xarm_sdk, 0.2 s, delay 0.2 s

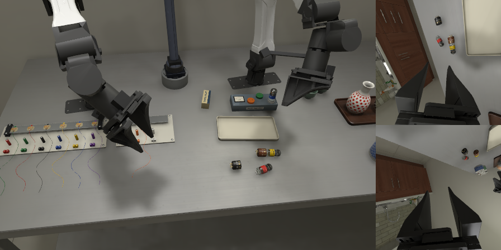R 431 -153 183, 45 65 -61, -76 64 12, 42. L 362 237 168, 53 -35 -77, -56 54 -63, 42. Camera 862 -152 686, -67 16 -73, 22 97 1
right.set_servo_cartesian([431.2, -152.6, 183.2, 168.9, 51.4, -138.9])
right.set_gripper_position(476)
left.set_servo_cartesian([361.7, 237.1, 168.5, -141.0, 5.3, -129.5])
left.set_gripper_position(476)

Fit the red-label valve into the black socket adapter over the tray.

right.set_servo_cartesian([447.7, -67.1, 162.2, 168.7, 48.0, -124.3])
left.set_servo_cartesian([399.2, 221.0, 163.2, -152.6, -16.0, -115.0])
left.set_gripper_position(478)
